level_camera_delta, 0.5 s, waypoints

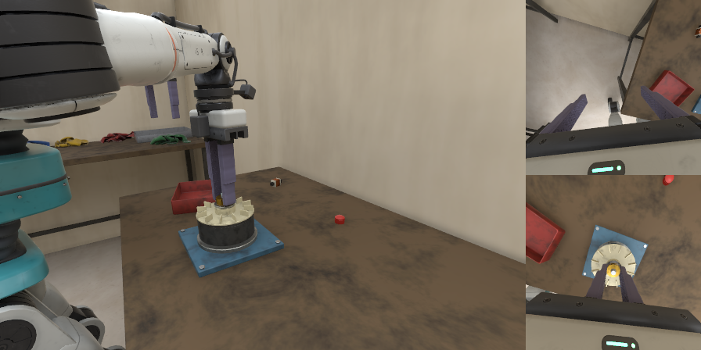R -87 188 496, 0 100 0, 63 0 -78, 29. L -351 53 968, 0 100 0, 78 0 -63, 128. Base. Camera 292, -1 29 96, 100 5 0

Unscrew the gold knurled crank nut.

R500500500500377500471 L500500500 B500500500
